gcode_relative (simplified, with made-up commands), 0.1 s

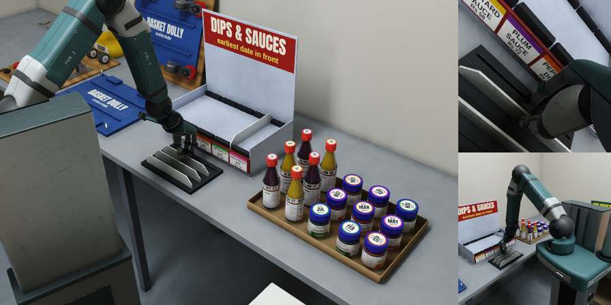R 172 -444 45, -8 12 -99, 28 -95 -14, 0, tips 15 39 124, 24 54 126, 7 54 126. Base. Camera -999 79 963, 70 -41 -58, -52 -85 -3

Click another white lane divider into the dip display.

G91 G1 X0.0 Y-0.2 Z11.9
M100 (thumb) 0.1 -1.1 -0.5
M100 (middle) 0.1 0.1 -1.1
